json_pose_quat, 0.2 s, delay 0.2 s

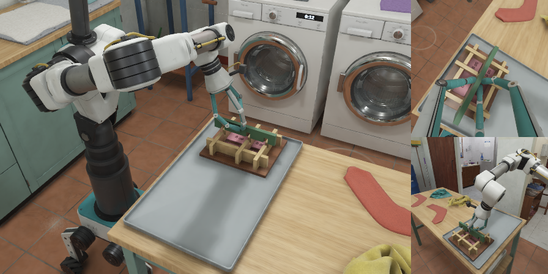R 516 100 100, 44 4 -90, 0 -100 -4, 10, tips 0 -15 200, 8 6 198, -8 5 199. Base. Camera 902 -824 857, -38 68 -62, 89 46 -4
{"arm": {"position": [0.516, 0.100, 0.100], "rotation": [0.020, -0.974, 0.007, -0.223], "gripper": 0.010, "thumb": [0.000, -0.015, 0.200], "index": [0.008, 0.006, 0.198], "middle": [-0.008, 0.005, 0.199]}, "base": [0.000, 0.000, 0.000]}

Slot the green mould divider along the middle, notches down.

{"arm": {"position": [0.516, 0.100, 0.095], "rotation": [0.005, -0.973, 0.003, -0.232], "gripper": 0.000, "thumb": [0.000, -0.009, 0.198], "index": [0.008, 0.001, 0.198], "middle": [-0.008, 0.000, 0.198]}}
